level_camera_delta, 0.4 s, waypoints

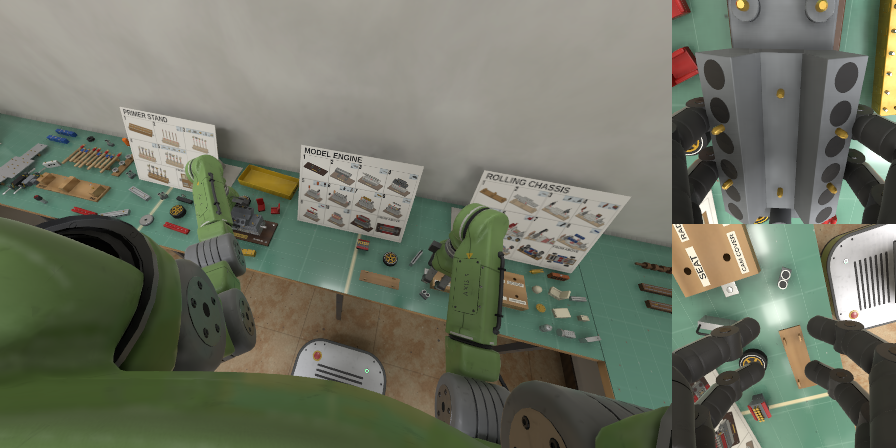R 278 655 239, 0 100 0, -51 0 -86, 32, tips 18 -24 146, 18 24 147, -18 23 147, -18 -23 147. L -366 760 491, 1 100 3, -27 3 -96, 52, tips 18 33 145, 18 -35 146, -18 -34 146, -18 32 145. Base. Camera 846, 0 85 52, 100 0 0

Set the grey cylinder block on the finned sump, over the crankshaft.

R500500500500500500501t500500500i500500500m500500500r500500500 L500507500500500500484t500487498i500528492m500529491r500475493 B500500500
